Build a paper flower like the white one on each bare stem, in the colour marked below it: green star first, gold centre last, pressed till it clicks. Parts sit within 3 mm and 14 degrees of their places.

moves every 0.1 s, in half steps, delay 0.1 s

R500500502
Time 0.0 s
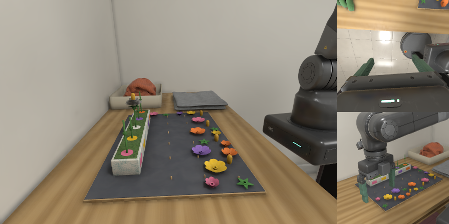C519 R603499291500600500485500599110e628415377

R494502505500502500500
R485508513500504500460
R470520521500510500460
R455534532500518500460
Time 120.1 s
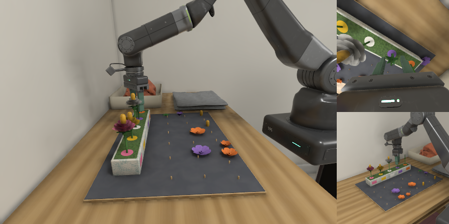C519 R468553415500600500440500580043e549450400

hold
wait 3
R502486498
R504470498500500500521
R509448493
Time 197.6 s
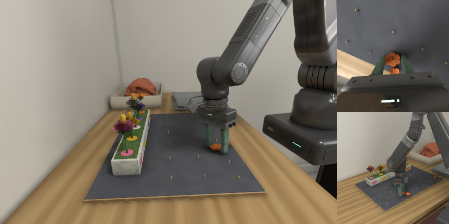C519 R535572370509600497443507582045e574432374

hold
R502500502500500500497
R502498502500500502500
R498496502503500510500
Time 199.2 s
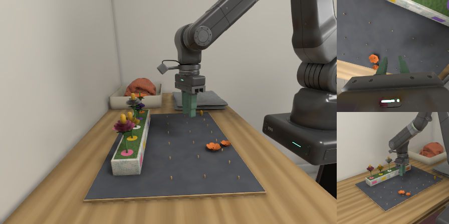C519 R514550391500600500460501592030e580426389

hold
R504498500500500502497
R502498500
R502500500500500500497
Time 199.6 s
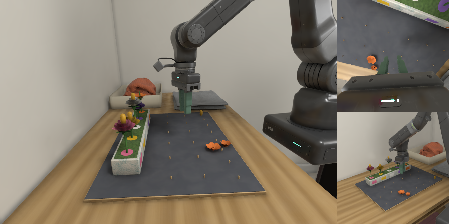C519 R512549392500600499461501592024e579427390

hold
R502498500500500500497
hold
R502500500500500500497
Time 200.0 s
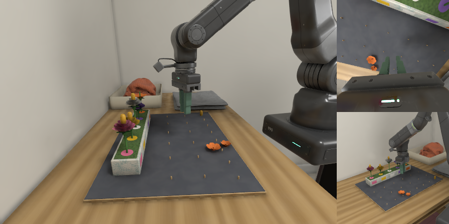C519 R512550392500600499461501592018e579427390

R502500500
R502498500500500500497
R502498500
R502498500500500500497
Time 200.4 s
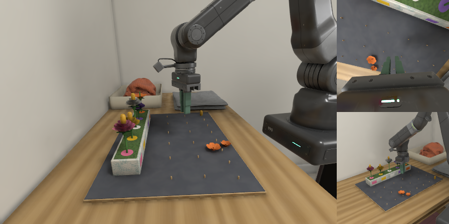C519 R512550392500600499461501592012e579427389

hold
R502500500500500500497
hold
hold
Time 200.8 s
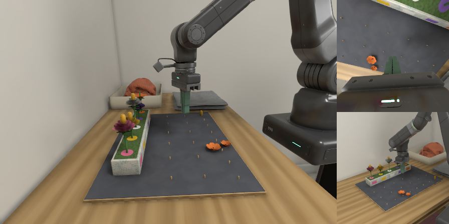C519 R512550392501600500461501592000e579427389

R502486500500500502520
R504478498500500502540
R515486489500498500540
R526502476502496500540
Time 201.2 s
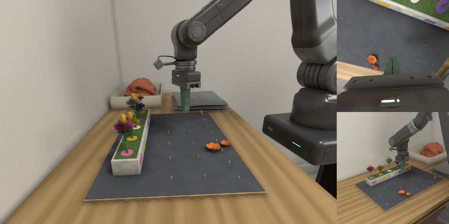C519 R513547392500600499461500592000e581426390

R539520461500492500540
R554536451500490500521
R561548445500488500500
R561552443500488500500
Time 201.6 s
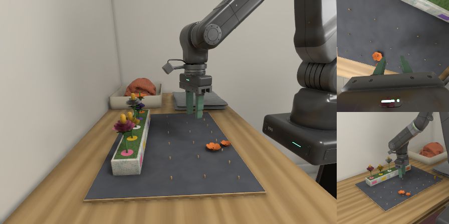C519 R521552384500600500456500590040e583425386

R552554450500488500500
R541550461498490500500
R524538478498494500500
R509524493
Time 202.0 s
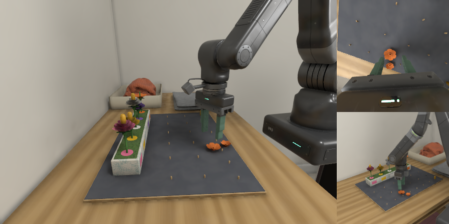C519 R532563373500600500448500586051e582427378

hold
R502502502
hold
hold
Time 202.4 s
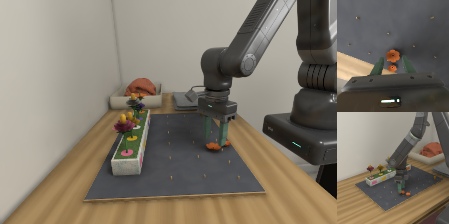C519 R533567372500600500448500585051e580429376

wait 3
R500510500
R500524500500498500500
R500526500
R502520502
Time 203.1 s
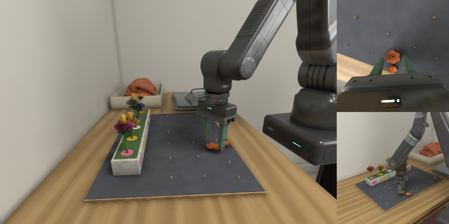C519 R532569372500600500447500585051e578430375

R502510502
hold
hold
R502498500500500500497
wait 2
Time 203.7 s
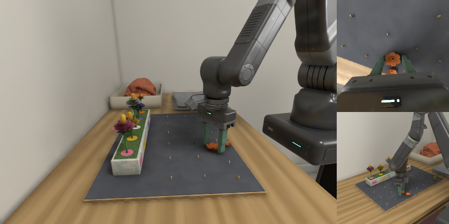C519 R533572372500600500447500585051e576432374

hold
R500500502500500500497
hold
R502498500500500500497
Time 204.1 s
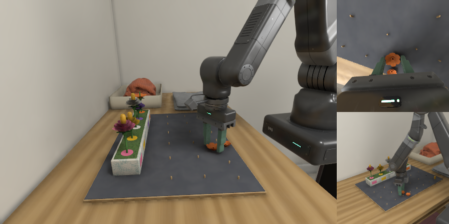C519 R532572372500600500447500585045e575432374

hold
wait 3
R502498502500500500497
R502488502500500500509
R500476502500500500497
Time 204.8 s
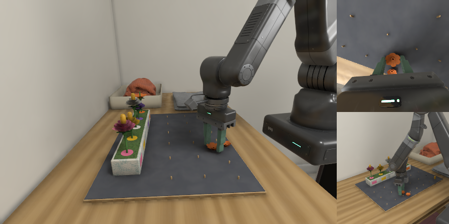C519 R532572372500600500447500585041e576432374

R495458506500502502496
R489442513500506502509
R471434530500510500500
R454434548500514498497
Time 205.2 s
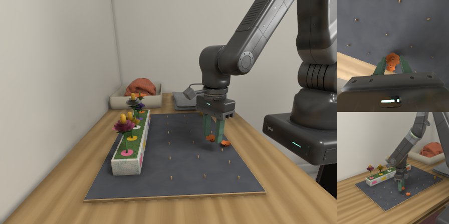C519 R531564373500600500449500586039e582427378

R441442561500516500500
R434450567500516500500
R430456570500518500500
R430462572502518500497
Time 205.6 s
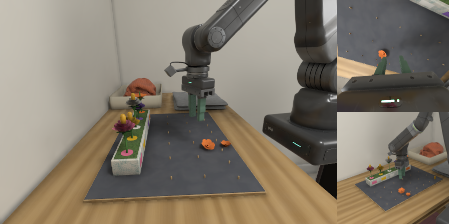C519 R519551386500600499459501591036e583425387

R428466572502516500500
R434470565500514500497
R465482537500508502500
R493496511502502502497
